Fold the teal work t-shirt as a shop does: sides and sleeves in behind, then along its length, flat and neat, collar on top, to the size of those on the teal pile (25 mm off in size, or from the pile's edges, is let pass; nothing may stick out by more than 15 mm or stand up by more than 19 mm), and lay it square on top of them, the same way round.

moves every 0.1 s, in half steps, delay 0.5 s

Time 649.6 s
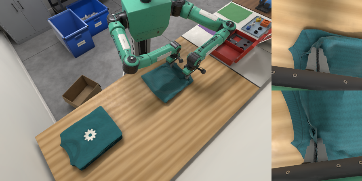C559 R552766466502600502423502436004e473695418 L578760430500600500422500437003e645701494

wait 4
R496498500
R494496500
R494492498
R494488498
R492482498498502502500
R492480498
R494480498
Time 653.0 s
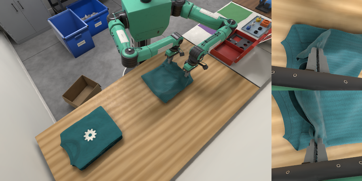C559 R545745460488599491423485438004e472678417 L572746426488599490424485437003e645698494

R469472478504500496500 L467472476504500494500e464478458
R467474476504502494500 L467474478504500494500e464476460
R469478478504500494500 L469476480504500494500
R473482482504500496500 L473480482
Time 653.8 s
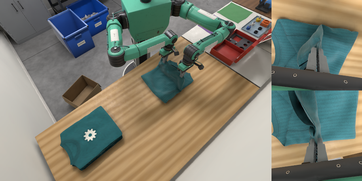C559 R532732450491599492423488438004e454672415 L560733416490599492423488437003e634691480

L500498502
hold
R498498502
hold
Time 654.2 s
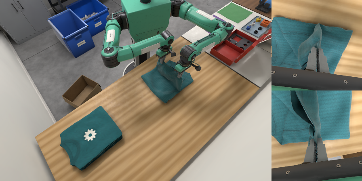C559 R528729446493600494423491437004e446672414 L555730412493600495423491437003e629688475

hold
B502495500
B506485500
B510474500
B514465499
R492500498502500498500 B518457498
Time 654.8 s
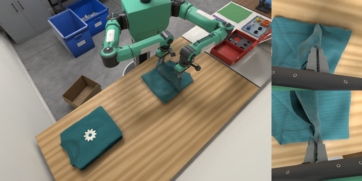C559 R528729446493600494423491437004e446672414 L555730412493600494423491437003e629688475

B521449499
B522444499
B524441499
B525439498
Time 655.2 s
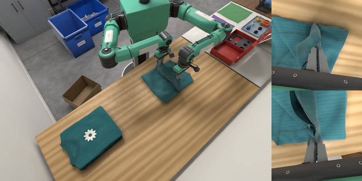C559 R524729443493600494423490437004e441672410 L551729409493600494423491437003e624688471

B525438498
B524440498
B523443499
B520450499
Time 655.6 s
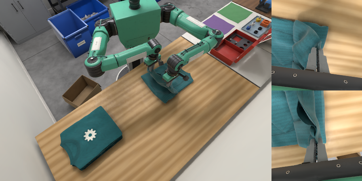C559 R505729427493600495422492437004e422672396 L532730393493600494423491437003e606688456

B517457499
B514465499
B510474499
B506485499
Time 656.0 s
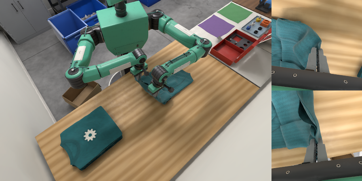C559 R482729409494600495422492438004e400672378 L509730375493600494422491437003e583688437

hold
hold
hold
hold
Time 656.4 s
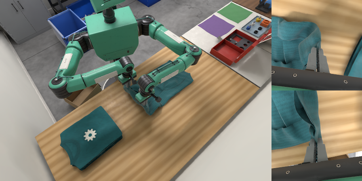C559 R465729396494600495422492438004e383672366 L492730362493600495422491438003e567688424

hold
hold
hold
hold
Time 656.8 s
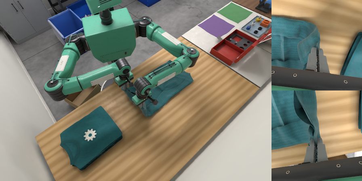C559 R462729394494600495422492438004e380672363 L489729360493600494422491438003e564688421

hold
hold
hold
R496502498500500498500 L496502498500500498500
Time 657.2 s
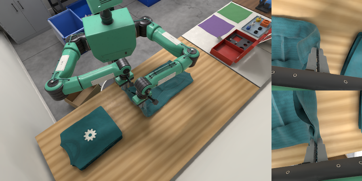C559 R462729394493600495422492438004e380672363 L489730359493600494422491438003e564688421

R490506493502500496500 L492506496502500496500
R485512489504500494500 L486512491504500494500
R483518487506500492500 L483518487506500492500
R479522485506500492500 L479522485507500490500
R477524483507498490500 L477524483507500490500
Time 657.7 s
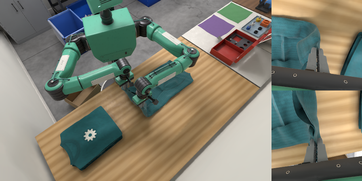C559 R462729394493600495422492438004e380672363 L490730359493600494422491438003e564688421

R477524483509498488500 L477526483509498488500
R477526483509500488500 L479526483509498488500
R477526483506500492500 L477526483506500492500
R477526485504500494500 L477526483504500494500
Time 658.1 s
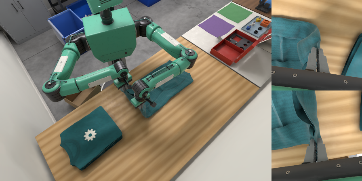C559 R460732391497600498422497438004e374676363 L487732357497600498422496438003e559688418

R479526485502500496500 L477528485502500496500
R479528485502500496500 L477528485502500496500
R481528485 L477528483
R481528485502500496500 L477526483500500496500
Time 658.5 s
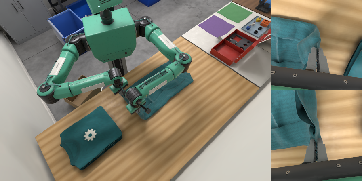C559 R455737387505600504422506437004e362682364 L483738353505600504423506437003e550689411

R483526487 L479526487
R485522489502500498500 L483522489502500498500
R488516493 L488516491
R492510496500500498500 L492510494
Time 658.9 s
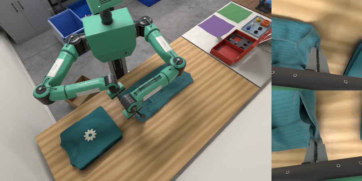C559 R450744383508599507423511438004e354687365 L478745349508599507423511437003e542692407

R498504500 L496504498
L500500502
hold
hold
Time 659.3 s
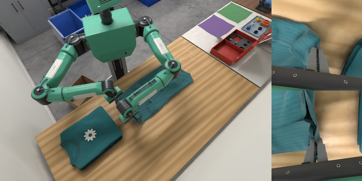C559 R446750380510599508423513438004e349691367 L473751345510599508423513438003e535695404

hold
hold
hold
R502498502
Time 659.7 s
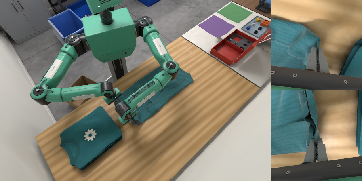C559 R445751379511599508423514438004e347692367 L472752344510599508423513438003e533695404

R504498502 L504496502
hold
hold
hold
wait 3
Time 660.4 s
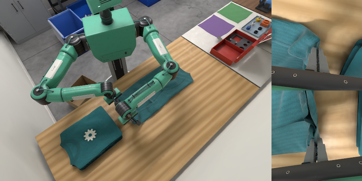C559 R445751379511599508423514438004e347692367 L472752344510599508423513437003e533695404

R498500500 L498500500
R494502498 L494502498500500498500
R488504493 L490506495
R484506491 L486508493
R485510489 L484510491e476500493
R485512489 L485512489
R483514489 L483514489
R483514489 L485516489
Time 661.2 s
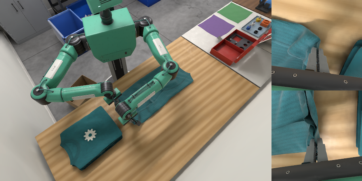C559 R445752379511599508423514438004e346693368 L472752344511599508423514437003e532696404

R485516489 L486516491500500500500
R487516489 L486516491
R486518491 L486518491
R486520491 L486518491
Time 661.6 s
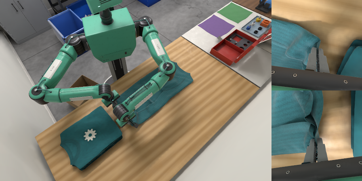C559 R441754376511599509423514438004e343694369 L468755341511599509423514438003e528696402

R488518493 L490518493
R492516494 L492516496
R496512496 L494512498
R498508498 L496508498
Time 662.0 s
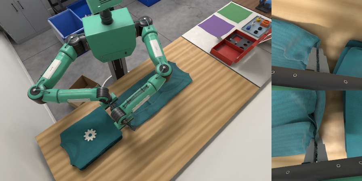C559 R438758373511599509423514438004e339695371 L465759339511599509423514438003e523698401

R498504502
R500500502
hold
hold
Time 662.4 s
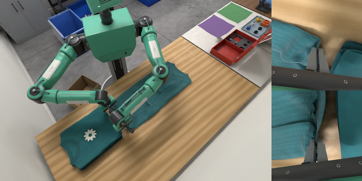C559 R435762371511599509423514438004e337697372 L462763337511599509423514438003e519700400

hold
hold
hold
L500502502500500500510
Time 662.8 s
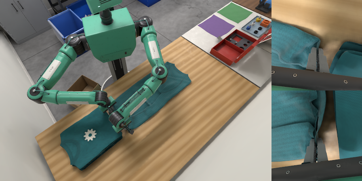C559 R434764370511599509423514438004e337698372 L462765336511599509423514438003e518701400

L500504502500500500517
L502504504
L502500504500500500504
hold
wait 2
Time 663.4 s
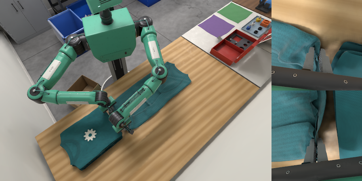C559 R434764370511599508423514438004e337698372 L462765336511599509423514438020e517701400

hold
L502484502
L502470502
L502456502
L502450504
L510450509498490500500e514472501
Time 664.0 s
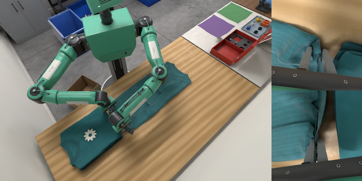C559 R434764370511599508423514438004e337698372 L462765336511599509423514438024e517701400

Re502494498 L517456517496480502510
L532464530494474504500
L544468541494470504500
L549474545494470504500
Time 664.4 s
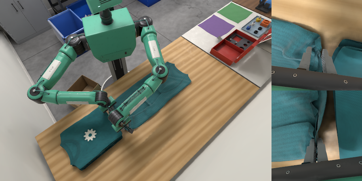C559 R434764370511599508423514438004e337698372 L462759336511599509423514438024e518699400

L549482545496470504500
L544490541496470502500
L536496536498470502508
L530498532498472502500
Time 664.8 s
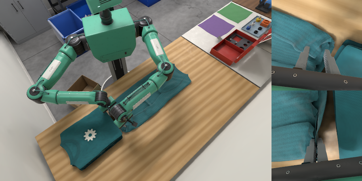C559 R434763370511599508423514438004e337697372 L466750340509599507433511426034e526694401

L528498528498472502500e537500520
L528498528498470500500
L526498528498470500500
L524500527500470502500
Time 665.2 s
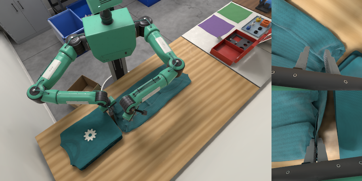C559 R435763370511599508423514438004e337697372 L476747349505600504452506413034e542694407

L525500525498470502500
L525500525498470502500
L523500525498470500500
L525500525498470500500
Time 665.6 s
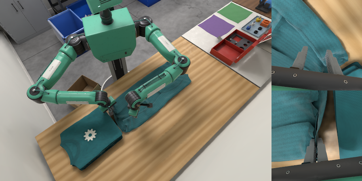C559 R435763370511599508423514438004e337697372 L482747355504600503472504404042e550694412

L525502525498470502500
L525502525498472502500
L527500526500472502500
L526500528500470502500e527498524
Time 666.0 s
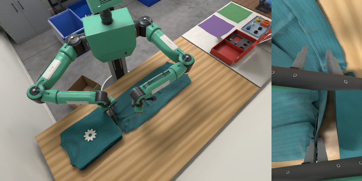C559 R435764370511599508423514438004e337697372 L487747360502600502494502400042e557696417

L526502530498470500500
L528504532498470500500
L530508534500470500500
L532516534500470500500
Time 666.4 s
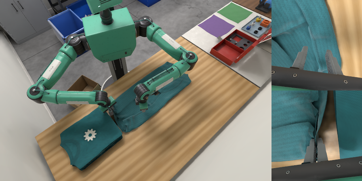C559 R435763370511599508423514438004e337697372 L492748365501600501516501401042e564697422

L532520534500472500500
L530520534500474500500
L524518529500476500500
L519516523500482500500
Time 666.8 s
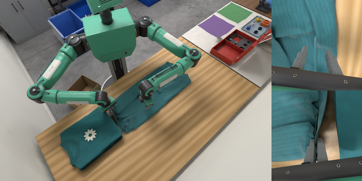C559 R435763370511599508423514438004e337697372 L498749371500600500538500408042e570697428

L513510515500488500500
L508504508
hold
hold
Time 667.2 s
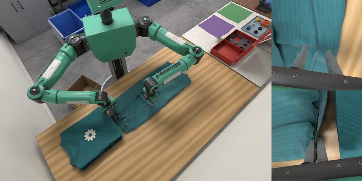C559 R435763370511599508423514438004e337697372 L505753378500600500557500418042e577700435

hold
hold
hold
L498498500
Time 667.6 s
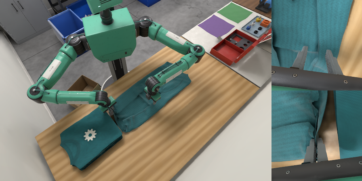C559 R435763370511599508423514438004e337697372 L507755381500600500563500422042e579701439

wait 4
L500502502
L500506502502500500500
L502512502
L502516502
L504520502502500502500
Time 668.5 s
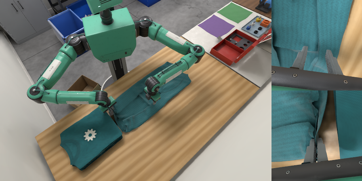C559 R435763370511599508423514438004e337697372 L507755381500600500563500422042e579701439

L504522502
L504524502502500502500
L504524502
L502520502
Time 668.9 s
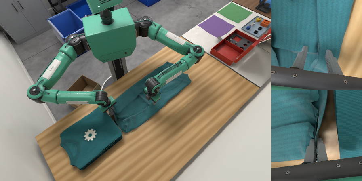C559 R435763370511599508423514438004e337697372 L507757381500600501563500422042e579702439

L502516502502498502500
L502512502
L502508502
L500504502
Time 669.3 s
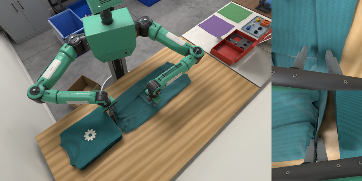C559 R435763370511599508423514438004e337697372 L508763381499600502563503422042e579705440

hold
hold
hold
L500500502
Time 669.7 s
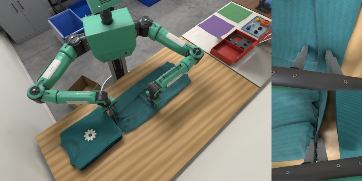C559 R435763370511599508423514438004e337697372 L509766381498600503563504423042e579707441

L500502502
L500502502
L500502502
L500504502
L500504502
L500504502
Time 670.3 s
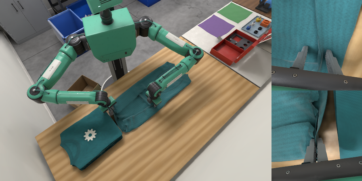C559 R435763370511599508423514438004e337697372 L509767381498600503563504423042e579707441

hold
hold
hold
hold
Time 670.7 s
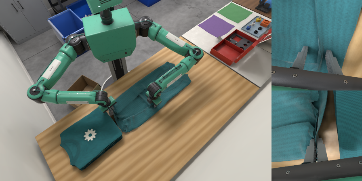C559 R435763370511599508423514438004e337697372 L509768381498600503563504423042e579708441

L500502502502500502490
L502502498506500504490
L504500498508500506495
L504500498510500507500
L504502496508500504492
L504504496504500504497
L504502498502500502497
